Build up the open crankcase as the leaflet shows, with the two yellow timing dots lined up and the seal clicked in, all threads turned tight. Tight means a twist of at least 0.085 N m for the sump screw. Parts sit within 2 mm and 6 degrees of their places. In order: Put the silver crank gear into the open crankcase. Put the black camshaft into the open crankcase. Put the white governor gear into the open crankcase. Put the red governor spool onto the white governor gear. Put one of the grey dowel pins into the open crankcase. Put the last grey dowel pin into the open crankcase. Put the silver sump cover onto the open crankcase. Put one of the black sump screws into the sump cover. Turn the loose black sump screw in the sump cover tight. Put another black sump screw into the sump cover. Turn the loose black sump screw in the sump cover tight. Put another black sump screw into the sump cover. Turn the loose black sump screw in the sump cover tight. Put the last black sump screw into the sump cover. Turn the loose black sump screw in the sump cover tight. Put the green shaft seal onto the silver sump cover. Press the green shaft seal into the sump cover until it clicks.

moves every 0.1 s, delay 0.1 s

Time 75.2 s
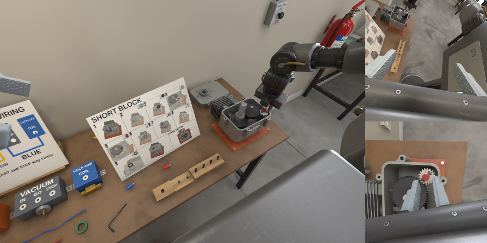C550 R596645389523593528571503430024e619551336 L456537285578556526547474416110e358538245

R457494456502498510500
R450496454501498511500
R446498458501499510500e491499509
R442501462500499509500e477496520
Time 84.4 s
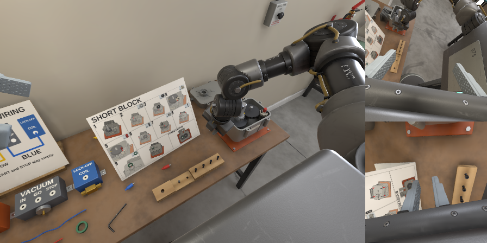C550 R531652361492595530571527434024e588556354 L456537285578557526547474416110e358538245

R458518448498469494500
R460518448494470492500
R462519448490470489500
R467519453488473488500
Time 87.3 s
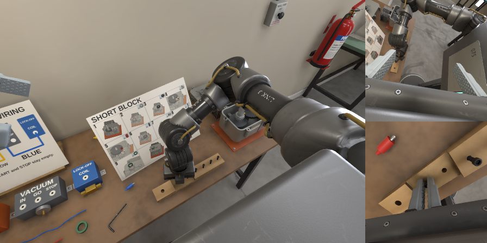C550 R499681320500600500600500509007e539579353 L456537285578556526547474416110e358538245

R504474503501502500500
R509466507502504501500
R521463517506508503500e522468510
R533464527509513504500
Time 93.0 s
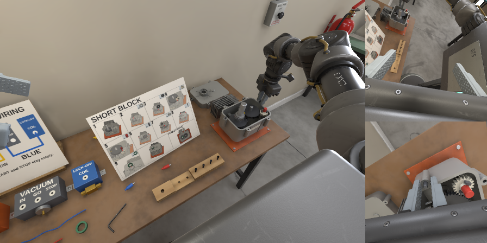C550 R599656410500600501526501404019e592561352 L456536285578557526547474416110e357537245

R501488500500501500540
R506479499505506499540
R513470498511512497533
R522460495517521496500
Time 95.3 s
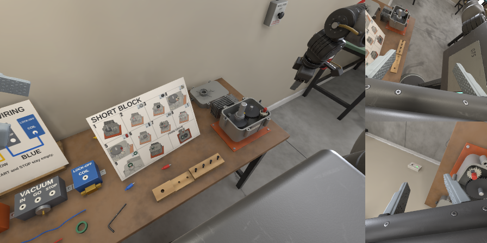C550 R623619403517592535452539421066e632549323 L456536285578557526547474416110e358537245

B505500512
B511500529
R497500502 B518501546
R495500503 L495501502 B523501560
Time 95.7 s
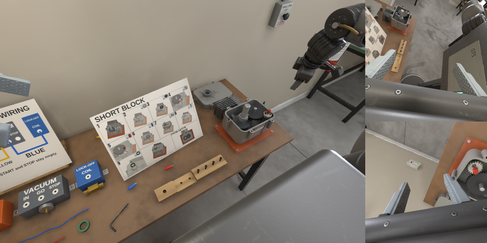C550 R623619404516592536452539421066e631549324 L456536285578557526547474416110e356538246

R494499503 B527502568
R497499501500500500500 B529502573
B528502573
B525502566
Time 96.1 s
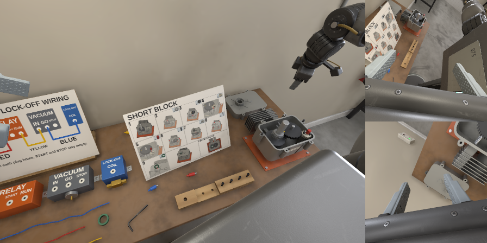C550 R622619404516592535452539421066e631549323 L456536285578557526547474416110e357537245

B522502557
B517501543
B511501527
R503500498
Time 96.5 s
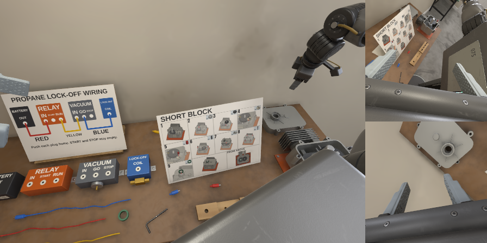C550 R622619404517592535452539421066e632549323 L456537285578556526547474416110e358537245

R505500497 L504499498
hold
hold
hold
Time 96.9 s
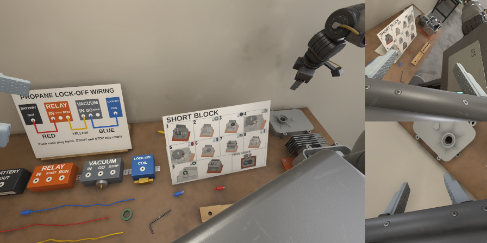C550 R623619403517592535452539421066e631549323 L456536285578557526547474416110e357537246

R497499501
hold
hold
hold
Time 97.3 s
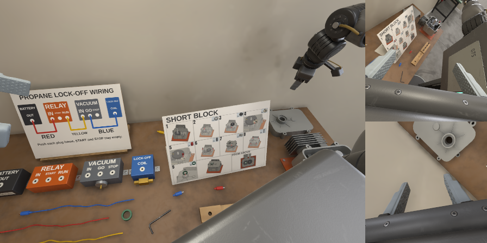C550 R623619403517592535452539421066e632549322 L456537285578556526547474416110e358537245

hold
R500501500 L500501500
R499506500e500506500 L499507500e500506500
R499514500e500514500 L499515500e500515500
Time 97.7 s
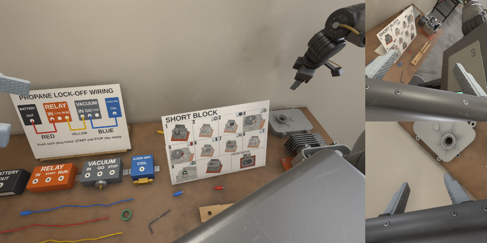C550 R623619403516592536452539421066e632549323 L456537285578557526547474416110e357537245

R500521500e500520500 L500521500e500521500
R500525500e500522500 L500524500e499524500
R500522500e500520500 L500522500e500520499
R500519500e500519500 L500520500e500519499
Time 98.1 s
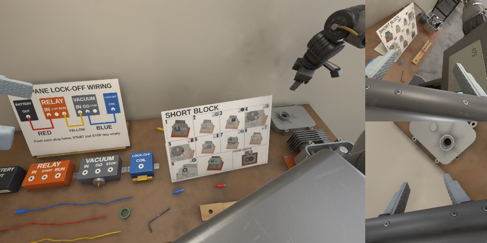C550 R623621403516592535452539421066e632549323 L456538285578557526547474416110e357539245

R500514500e500519500 L500515500e501517501
R500507500e500513500 L499507499e501510500
hold
hold
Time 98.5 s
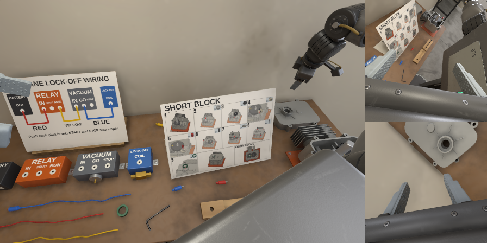C550 R623619403516592535452539421066e632549323 L456536285578556526547474416110e358537245

hold
hold
R500500499499504502500
R502502499498509505500
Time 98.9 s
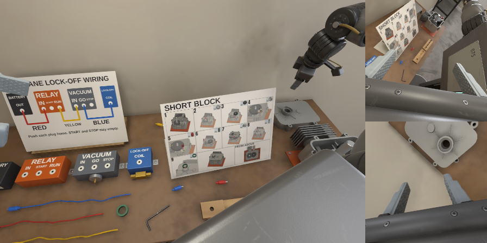C550 R623619403516592535452539421066e632549323 L456536285578556526547474416110e357537245

R504515497496517509500
R506530495494526512500
R509543493492535514500
R511550490489540515500
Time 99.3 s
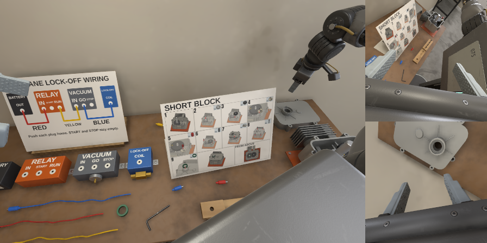C550 R624625402513596527430527435066e629549326 L456536285578556526547474416110e357537245

R510546490487538513500
R507537491487532510500
R504525494491520506500 L500500500
R502516497495509503500
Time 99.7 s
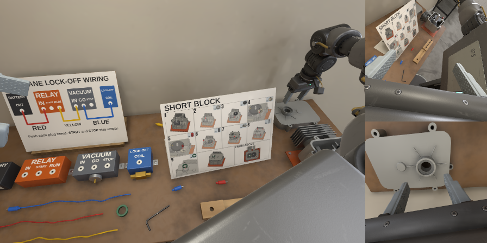C550 R628645398502600504402503480066e616556338 L456536285578557526547474416110e357537245

R501508499
R501503499500501500500
R501500499
hold
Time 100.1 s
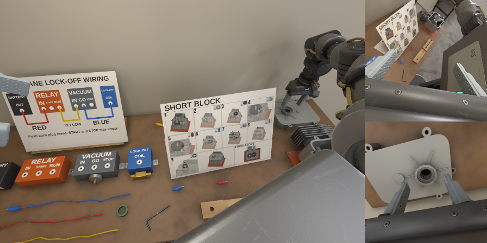C550 R629649397500600500401500488066e610560342 L456536285578557526547474416110e358537245

hold
hold
R499499501
hold
hold
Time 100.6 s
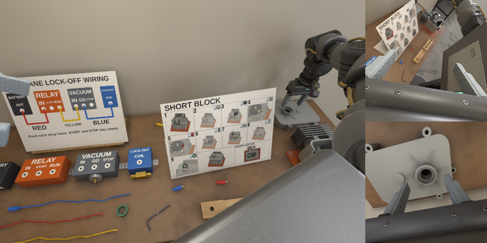C550 R629649397500600500401500489066e611560342 L456536285578557526547474416110e358537245

R500500500
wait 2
R500507499
R500514498500499500500e500503499
R500519498e498508500
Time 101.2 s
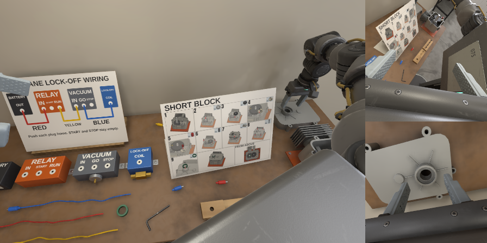C550 R629651397500600500401500488066e610561342 L456536285578556526547474416110e358537245

R500520499e495512501
R501519499
R500514500
R500508500
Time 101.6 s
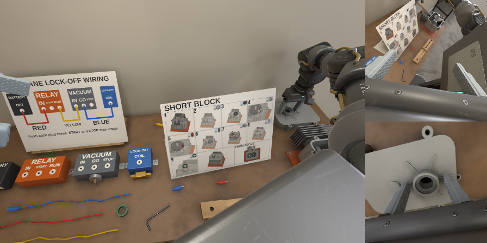C550 R629659397500600500401500488066e608565343 L456536285578557526547474416110e357537245

hold
hold
hold
R500500500500500500460
R500500500500500500460
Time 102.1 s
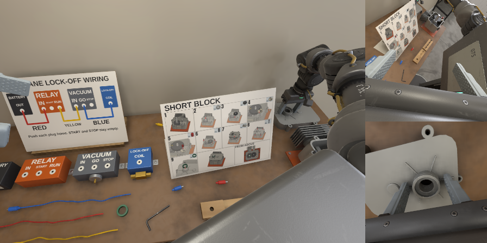C550 R629661397500600500401500488066e607567343 L456536285578557526547474416110e358537245

R500500500500500500460
R500500500500500500460
R500500500500500500460
R500500500500500500490
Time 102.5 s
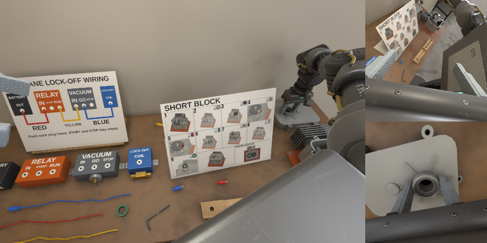C550 R629661397500600500401500488048e607567343 L456536285578556526547474416110e358537245

R500499500500500500490
R500495500500500500490
R500489500
R500478500
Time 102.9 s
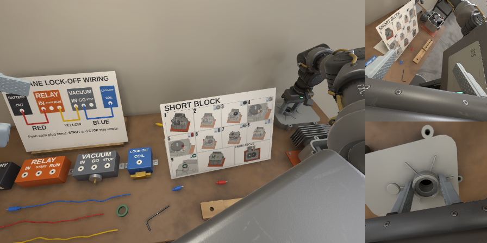C550 R629660397499600500401499488048e607566343 L456536285578557526547474416110e357537245

R498468499
R493459497
R488457495
R483464494
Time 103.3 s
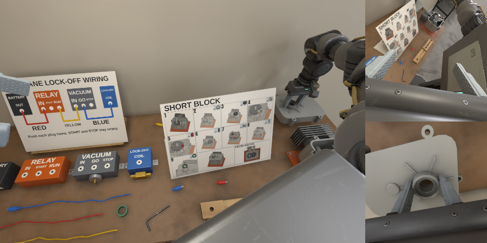C550 R627647396500600500401500488048e612558341 L456536285578557526547474416110e357537245

R481473493
R484482495
R489489496
R494494498
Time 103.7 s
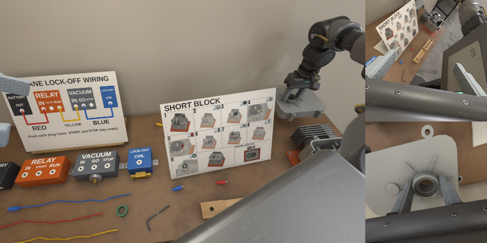C550 R620637394499600500401499488048e619552336 L456536285578557526547474416110e357537245

hold
hold
hold
R499497499501500498500
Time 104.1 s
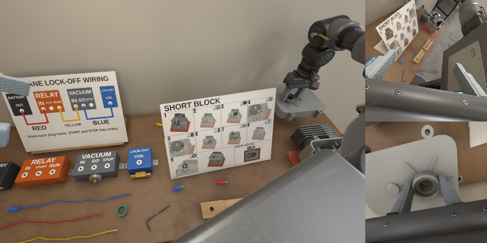C550 R619637394499600500401499488048e619552335 L456536285578557526547474416110e357537245

R499496498
hold
hold
hold
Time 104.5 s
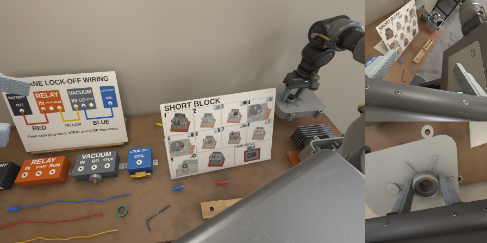C550 R619637393500600500401500488048e620552335 L456536285578557526547474416110e357537245

hold
R499493499e498493501 L499496499e500496500
R499487499e499487501 L499489499e500490500
R500479500e499482501 L499482498e500483500
R500473499e500478500 L499477497e501478500
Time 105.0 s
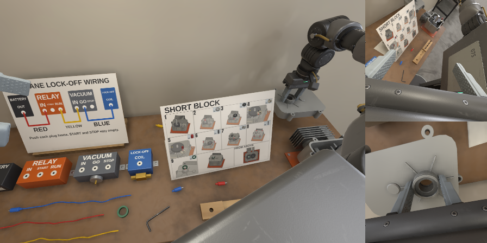C550 R619637393500600500401500488048e620552335 L456536285578557526547474416110e357538245

R500470499e500475500 L499473498e501475501
R499471499500500499500e500476500 L499475499e501476501
R500476499e499478501 L499478499e500478500
R499477500e500478500 L499479499e500478500
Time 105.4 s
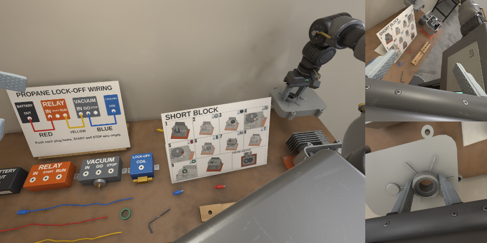C550 R619635393500600500401500488048e620552335 L456535285578557526547474416110e358537245

R500475499e500477500 L499478499e500478500
R500474499e500476500 L499477499e500477500
R500474499e500476500 L499477498e500477500
R499475499e500477500 L499478498e500478500
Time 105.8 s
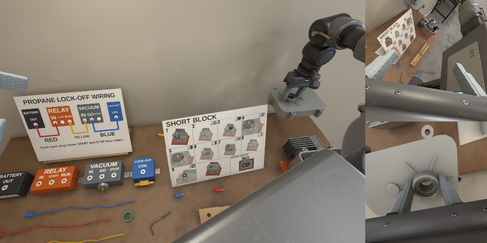C550 R619636393500600500401500488048e620552335 L456535285578557526547474416110e358538245

R499479499e500478500 L499483498e499481499
R500486499e498486501 L499490499e499489499
Re500494500
hold
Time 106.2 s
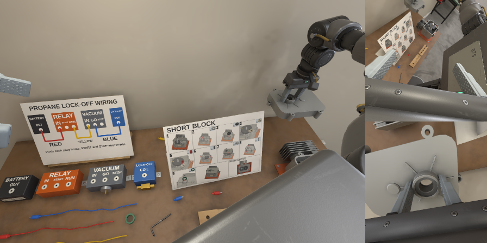C550 R619637393500600500401500488048e619552335 L456537285578557526547474416110e357538245

hold
hold
hold
B500500498
L499499498 B500500489
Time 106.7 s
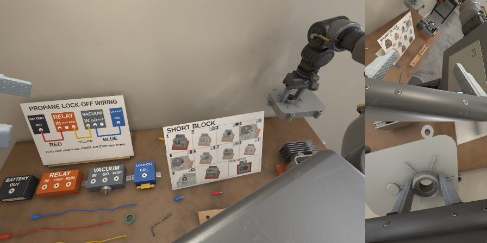C550 R619637393500600500401500488048e619552335 L456537285578557526547474416110e357538245

B500500476
B500500462
R503498499 B500500449
R504498498 L503499499 B501500439
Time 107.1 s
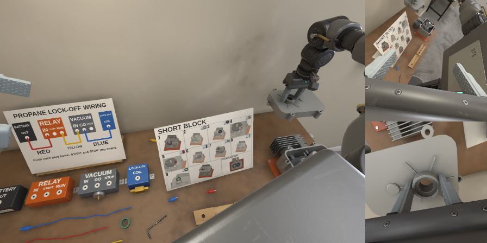C550 R620637393500600500401500488048e618552337 L456537285578556526547474416110e357538242

B501500432
L500500499 B500500429
B500500426
B501500428
